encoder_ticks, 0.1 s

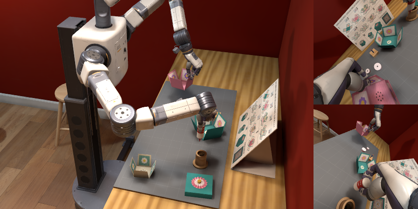R joints 69 48 -66 84 108 -77 -60, 561 -207 173, -2 1 -100, 0 100 1, 24, tips 16 26 125, 24 65 125, 6 65 125, -10 43 56, -22 42 51. L joints -46 134 32 131 66 -42 77, 446 198 183, -16 3 -99, -96 22 16, 0, tips 15 -38 125, 17 -49 125, 7 -45 62, -10 -43 56, -22 -42 51. Torso joints 719. Base. Camera 677 -1475 1123, -20 81 -55, 97 25 1
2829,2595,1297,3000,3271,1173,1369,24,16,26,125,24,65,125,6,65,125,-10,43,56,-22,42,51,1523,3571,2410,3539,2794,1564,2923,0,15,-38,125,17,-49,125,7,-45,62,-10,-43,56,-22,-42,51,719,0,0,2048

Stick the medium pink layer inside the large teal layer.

2833,2584,1289,3008,3266,1184,1386,10,17,38,122,23,60,124,6,60,124,-11,42,56,-21,42,51,1537,3549,2390,3539,2799,1570,2894,0,17,-49,121,18,-44,123,7,-45,62,-10,-43,55,-22,-42,51,718,0,-9,2048
